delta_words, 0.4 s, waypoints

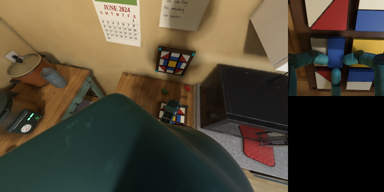R 224 817 294, -1 100 1, -67 0 -74, 25, tips 0 -25 137, 21 12 137, -12 7 133. Base. Head 54 62. Camera 846, 0 89 46, 100 0 0

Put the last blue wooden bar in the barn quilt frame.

R right 0 open 2t500498500i501501500m499500500 B500500500
